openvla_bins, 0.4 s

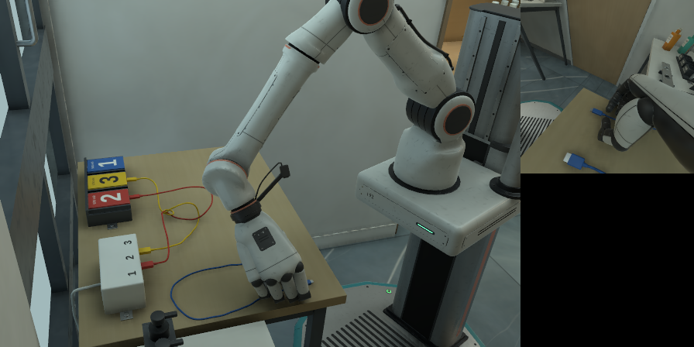R 73 244 1093, 27 71 65, 39 53 -75, 4, tips 24 49 155, 25 85 157, 9 62 105, -14 57 94, -30 55 84. Base. Camera 773, 4 -85 -52

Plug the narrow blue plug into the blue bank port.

128 130 130 128 128 128 0 128 132 128 129 124 129 128 128 128 128 128 128 128 128 128 128 128 128
